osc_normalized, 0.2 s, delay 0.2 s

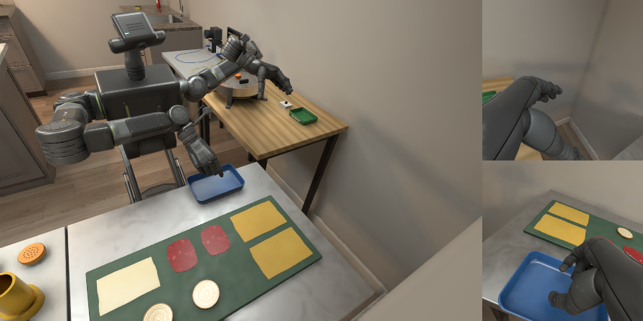R 453 146 72, 10 38 -92, 99 1 12, 20, tips 15 22 125, 15 71 126, 6 44 75, -10 40 66, -21 39 59. L 373 413 280, 74 -7 -67, -19 -98 -11, 96, tips 15 12 123, 21 -106 124, 4 -106 125, -13 -107 122, -28 -104 102. Base. Camera 1002 -112 643, -64 41 -65, 49 87 6

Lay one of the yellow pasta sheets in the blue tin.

[0.287, 0.066, -0.008, 0.008, 0.075, -0.015, 0.58, 0.000, 0.000, 0.000, 0.000, 0.000, 0.000, 0.000, 0.000, 0.000, 0.000, 0.000, 0.000, 0.000, 0.000, 0.000, 0.000, 0.000, 0.000, 0.000, 0.000, 0.000, -1.00, 0.000, 0.000, 0.000, 0.000, 0.000, 0.000, 0.000, 0.000, 0.000, 0.000, 0.000, 0.000, 0.000, 0.000, 0.000, 0.000, 0.000, 0.000]
